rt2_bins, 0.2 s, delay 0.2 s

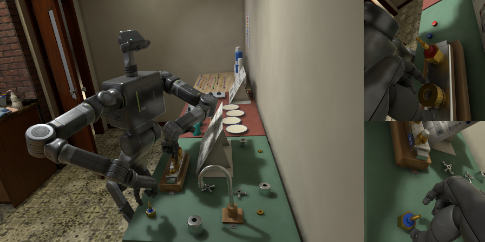R 313 -340 86, 0 0 -100, 19 98 0, 31, tips 15 15 124, 15 78 125, 6 43 74, -10 40 66, -21 39 60. L 232 -38 105, 0 0 -100, 79 -61 0, 30, tips 15 -16 124, 15 -78 125, 7 -44 74, -10 -40 66, -21 -39 60. Base. Camera 978 -911 747, -57 74 -36, 81 57 -11

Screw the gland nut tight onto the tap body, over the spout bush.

0 128 128 128 128 128 128 173 128 128 128 128 128 128 128 128 128 128 128 128 128 128 128 128 128 128 128 128 209 193 128 124 128 128 132 128 128 128 128 128 128 128 128 128 128 128 128 128
